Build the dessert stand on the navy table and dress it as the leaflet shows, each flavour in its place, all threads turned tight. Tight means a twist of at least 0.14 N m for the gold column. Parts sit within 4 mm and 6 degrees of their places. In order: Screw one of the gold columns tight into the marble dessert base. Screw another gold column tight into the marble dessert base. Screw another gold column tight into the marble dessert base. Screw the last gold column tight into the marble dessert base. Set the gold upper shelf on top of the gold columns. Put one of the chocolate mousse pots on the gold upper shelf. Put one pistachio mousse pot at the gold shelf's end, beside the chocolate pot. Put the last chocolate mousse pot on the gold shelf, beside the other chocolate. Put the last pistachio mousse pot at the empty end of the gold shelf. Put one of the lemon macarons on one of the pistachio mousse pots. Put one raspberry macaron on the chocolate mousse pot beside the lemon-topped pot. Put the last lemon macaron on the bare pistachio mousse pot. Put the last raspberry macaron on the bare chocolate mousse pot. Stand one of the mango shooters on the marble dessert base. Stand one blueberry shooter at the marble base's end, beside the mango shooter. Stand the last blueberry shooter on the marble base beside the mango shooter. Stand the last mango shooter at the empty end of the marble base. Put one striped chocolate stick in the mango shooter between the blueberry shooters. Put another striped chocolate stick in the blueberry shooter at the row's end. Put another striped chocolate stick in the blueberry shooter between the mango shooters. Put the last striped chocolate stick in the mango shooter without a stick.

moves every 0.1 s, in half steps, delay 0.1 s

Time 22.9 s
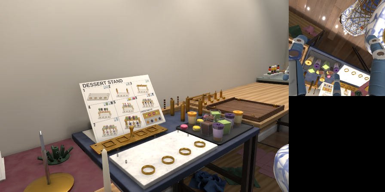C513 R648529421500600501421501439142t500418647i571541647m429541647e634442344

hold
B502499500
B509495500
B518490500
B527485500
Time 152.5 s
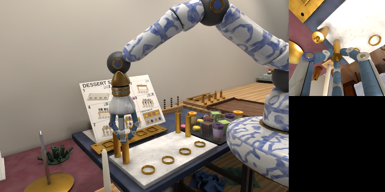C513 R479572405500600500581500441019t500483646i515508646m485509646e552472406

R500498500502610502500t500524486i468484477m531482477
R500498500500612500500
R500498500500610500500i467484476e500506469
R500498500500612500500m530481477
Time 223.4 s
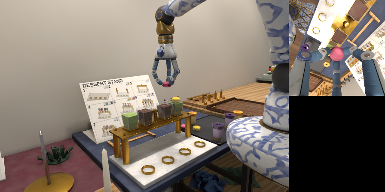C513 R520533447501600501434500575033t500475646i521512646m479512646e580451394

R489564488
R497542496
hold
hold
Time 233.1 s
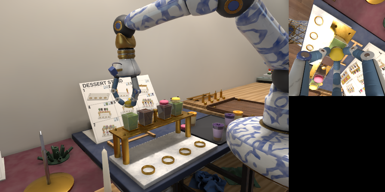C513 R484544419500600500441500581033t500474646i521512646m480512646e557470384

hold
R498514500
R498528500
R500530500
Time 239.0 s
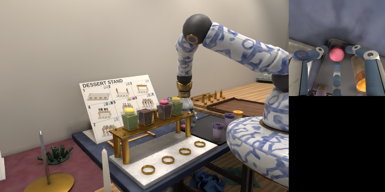C513 R546595486500600501587500550048t500468647i527516646m472516647e544486419

Rt500505500i496497500m504497500
Rt500500499i496498500m504498500
Rt500498499i497498500m505498500
R500500500500498500500t500501500i499500500m502499500
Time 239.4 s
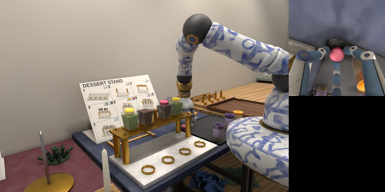C513 R546595486500600501587500550037t500472647i522512647m477513647e544485419

R500500500t500505499i496498498m504498498
hold
Rt500505499
hold
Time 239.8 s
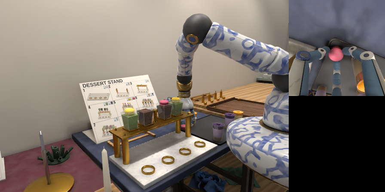C513 R546595486499600501586500551033t500474646i520512646m479512646e545485419

hold
R500468500
R498434498e513468475
R494404493e521456463
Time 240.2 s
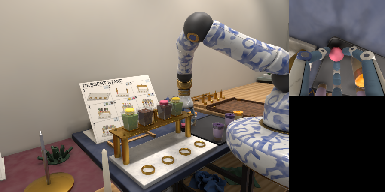C513 R546591486499600501586500551033t500474647i520512646m479513646e545484419

R490392490500498498500e526452460
R487388484500496498500e532452457
R479388478498494500500e533454454
R471392467498494500500
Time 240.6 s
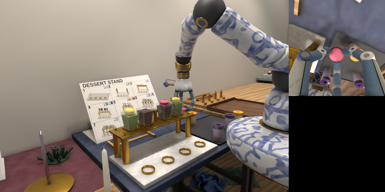C513 R544568484499600501585500552033t500474647i520512646m479513646e551474410

R465398458500490498500
R457406448500486498500
R449416441498482498500
R441428432498478498500e523484452
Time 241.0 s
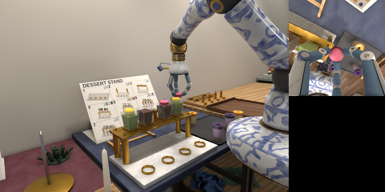C513 R536548474499600501581500559033t500474647i520512646m479513646e559465399

R434438426498474498500
R430452418498472498500
R427462415498470498500
R425472413500468500500
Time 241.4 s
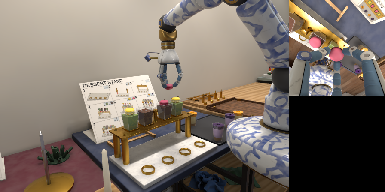C513 R523536459500600501568499573033t500474647i520512646m479513646e563462390

R425480413500468500500e504508469
R427490413498470500500e494516471
R427500415498474500500
R436518425498480500500
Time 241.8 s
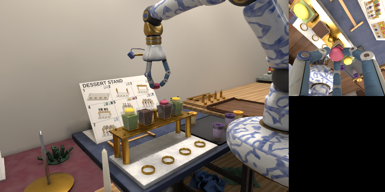C513 R507532440500600501550499586033t500474647i520512646m479513646e564464383

R451538443498486500500
R468552464
R484556481
R494538493
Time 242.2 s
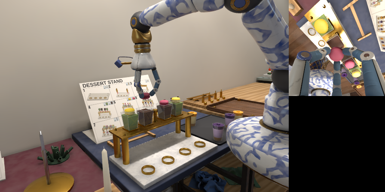C513 R498541429501600501543499590033t500474647i520512646m479513646e561469379

hold
R500500502500498502500
hold
hold
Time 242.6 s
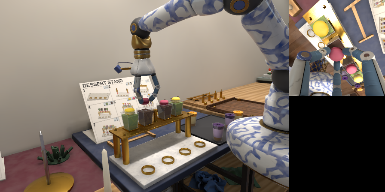C513 R498544429500600501542499591033t500474647i520512646m479513646e560470378

R502510498i497499499m503499499
R502522498
R502526498e492512491
R500522500
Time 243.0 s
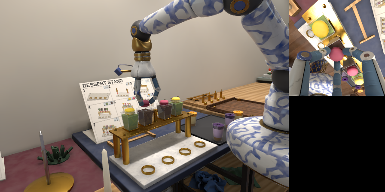C513 R498548429500600500542500591033t500475647i520513646m479513646e559471377

R500514500
hold
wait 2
Rt500502500i498499500m501499500
Rt500500499i499500500m501500500
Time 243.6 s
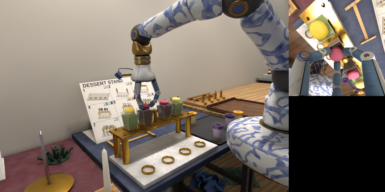C513 R498550429500600501542499591033t500475647i520513646m479513646e559472377

Rt500499500i501500500m499500500
Rt500498500i502501500m499501500
Rt500498500m498501499
Rm499501500
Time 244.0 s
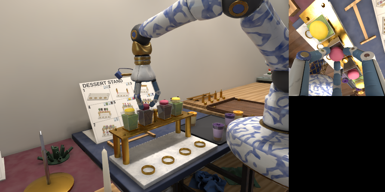C513 R498550429500600501542499591036t500473647i521513646m478514646e559472377

Ri502501500m499500500
Rm499500501
R500494500i502500500
R500474500m499500500
R502454502i501500500m499500500
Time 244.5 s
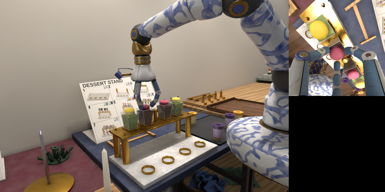C513 R498549429500600501542499591040t500472646i524514646m476514647e559471377

R502442502
R500444502
R498464500
R500488500
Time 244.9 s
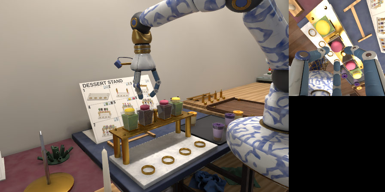C513 R498538429500600501542500591040t500472646i524514646m476514646e562468378

R500498500
hold
B500499500
B500491500
B501477500
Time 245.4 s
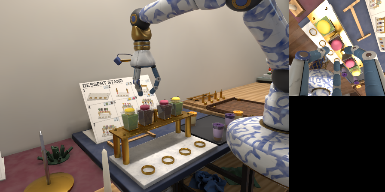C513 R498537429500600501542499591041t500472646i524514646m476514646e563468380

B501463500
B501453499
B501451499
B502454500
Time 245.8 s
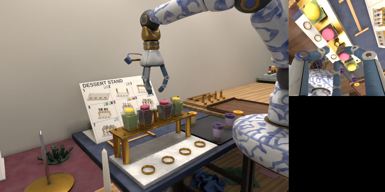C513 R509537438500600501542499591041t500472646i524514646m476514646e573468388

B501464500
B500478500
hold
hold
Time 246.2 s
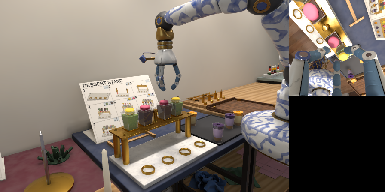C513 R521537447500600500542500591041t500472646i524514646m476514646e585468397

hold
hold
R519504525500494500500t500497500i503502500m497501500
R538510547500486500500t500491500i508504500m492504500
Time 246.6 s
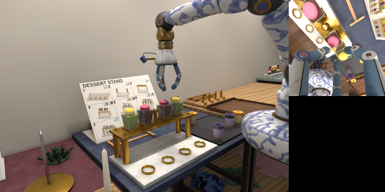C513 R521537447500600501542499591041t500472646i524514646m476514646e585468397

R555512570500476500500t500490500i509505500m491505500
R563512579500470500500
R566514580500464500500e512476538
R563514579500462500500
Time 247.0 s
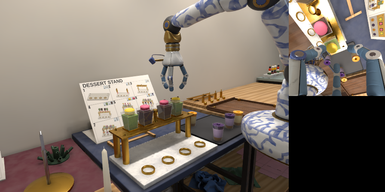C513 R531539460500600500528500596059t500462647i532519646m468518647e587463403

R560516575502462500500
R558518574502464500500
R560528575502464500500
R560540575500466500500e496498550
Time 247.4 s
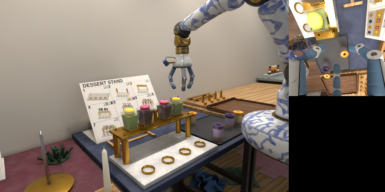C513 R543543476499600500501500600062t500461646i534519646m466519647e589459413

R558556572500470500500
R550570563502476500500
R541586549502484500500
R529594533502490500500
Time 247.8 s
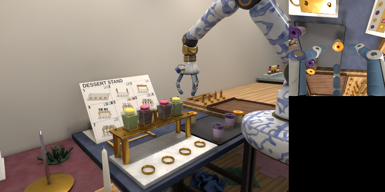C513 R555554491500600500479500598062t500461646i534519646m466519647e587460424

R516590519e463536530
R508574509
R502542502
R500514500
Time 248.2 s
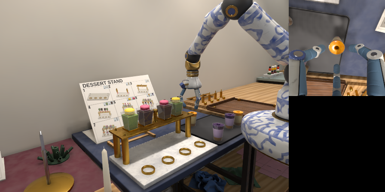C513 R559573496500600500474500597062t500461646i534519646m466519647e580466431

R500500500500500500500
R500500500
R500502500
R500518500
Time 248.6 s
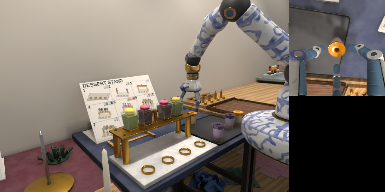C513 R559575496500600500474500597062t500461646i534519646m466519647e580467431

R500532500
R500536500
R500530498
R500516500
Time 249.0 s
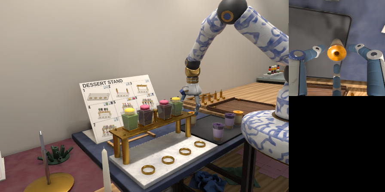C513 R559581496500600500474500597062t500461646i534519646m466519647e577470434

hold
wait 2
R500500500
Rt500505500i495497500m505497500
Rt500511500i490495500m510495500
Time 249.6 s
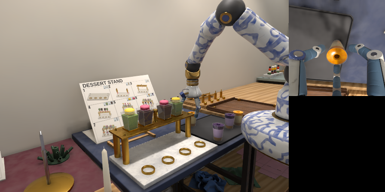C513 R559582496500600500474500597062t500461646i534519646m466519647e577470434

R500500500500498500500t500512500i490494500m510494500
Rt500501500i498499500m502499500
Rt500504499i494497498m506497498
Rt500507497i490494496m510495496
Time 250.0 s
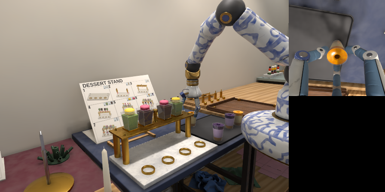C513 R559582496500600500474500596046t500469647i527516647m473515647e577470434

hold
R500498500500498500500t500508498m509495497
hold
hold
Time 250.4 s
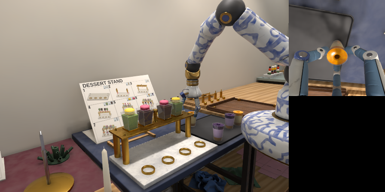C513 R559582496500600500473500596042t500471646i526515646m475515646e577470434

Ri490494497
hold
hold
R500468500
R501436496
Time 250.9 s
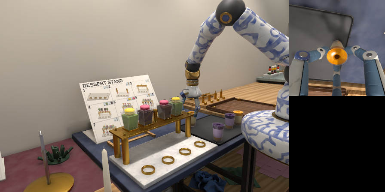C513 R559582496500600500473500596042t500471647i525515646m475514646e577470434

R503412483e535458464
R503402473e544454454
R501402455e554452446
R501412436e562452442
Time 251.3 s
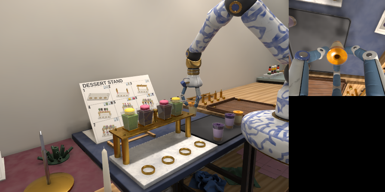C513 R559566493500600501473499596042t500471647i525515646m475514646e584462427

R500428418e567456439
R495440407e569462441
R491456398e566470444
R486470393e559478449
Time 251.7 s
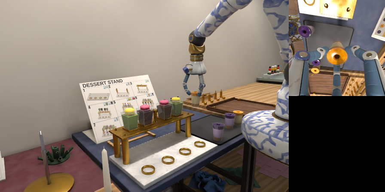C513 R559549475499600501473499596042t500471647i525515646m475514646e602451412

R478482392e545488452
R472490392e533496454
R464498393e519504455
R458506396e505512454
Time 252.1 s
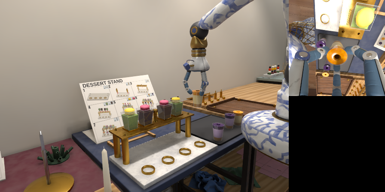C513 R555545456500600501473499596042t500471647i525515646m475514646e609449405

R451514402e490520453
R446524405
R446540415
R448554425
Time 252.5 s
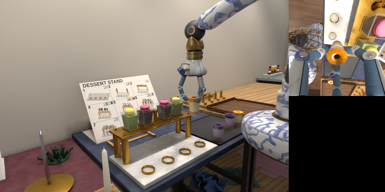C513 R545548434500600501473499596042t500471647i525515646m475514646e608453394

R455572440
R464586456e450548467
R477588476
R488576490
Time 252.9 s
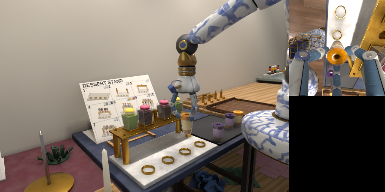C513 R536562421501600501473500596042t500471647i525515646m475514646e599462386

R498546498
hold
hold
hold
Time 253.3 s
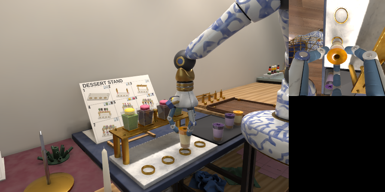C513 R534573419500600500473500596042t500471647i525515646m475514646e594467385

R498512502
R498524502
R498526500
R500520500
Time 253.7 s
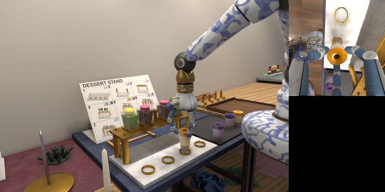C513 R534575420500600500473500596042t500471647i525515646m475514646e592468385

R502514500
R500510502
hold
R500502500
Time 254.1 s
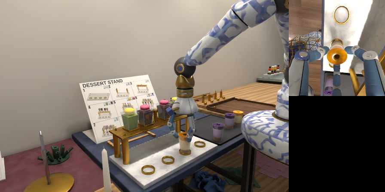C513 R534579420500600500473500596042t500471647i525515646m475514646e591469385

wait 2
Rt500506498i493495497m507497498
Rt500502499i498498499m502499499
Rt500499500i501500500m499500500
Rt500499500i501501500m499501500
R500500500500498500500t500498500i502501500m498501500
R500500500t500497500i502501500m498501500
Rt500494500i505502500m495503500
